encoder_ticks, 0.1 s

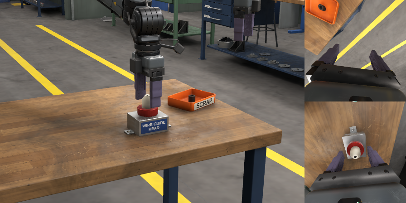R joints -9 -9 18 88 21 -76 83, 329 -337 89, 0 0 -100, 84 -55 0, 71. L joints 7 -3 -19 86 -2 -94 21, 452 98 203, 0 0 -100, 0 100 0, 94. Torso joints 787. Base. Camera 922 -1458 491, -44 85 -31, 89 46 0
1945,1951,2257,3050,2292,1186,2991,71,2130,2018,1830,3032,2027,977,2289,94,787,0,0,2048

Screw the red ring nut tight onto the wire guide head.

1916,1972,2216,3132,2328,1120,2994,94,2129,2018,1830,3032,2027,977,2289,94,787,0,0,2048
